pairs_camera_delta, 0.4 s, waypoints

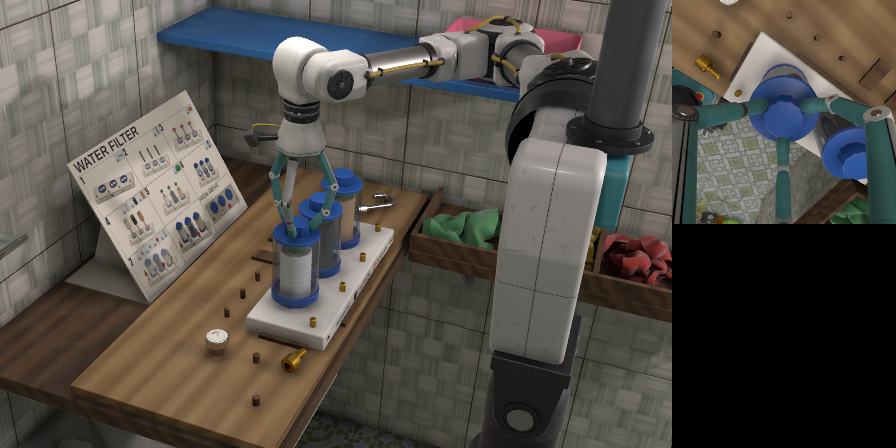R -68 2 1435, -6 87 49, 27 -46 85, 36, tips 0 -25 199, 21 13 198, -21 11 199. Base. Camera 1702, 5 -87 -50

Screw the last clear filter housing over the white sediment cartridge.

position x=-2 y=+1 z=+1 rotation rx=-1.4 ry=+21.8 rz=+12.3 grip=-14 thumb thumb_x=+0 thumb_y=+28 thumb_z=-9 index index_x=-34 index_y=-21 index_z=-15 middle middle_x=+33 middle_y=-20 middle_z=-15 | base forward=+0 left=+0 turn_left=+0.0
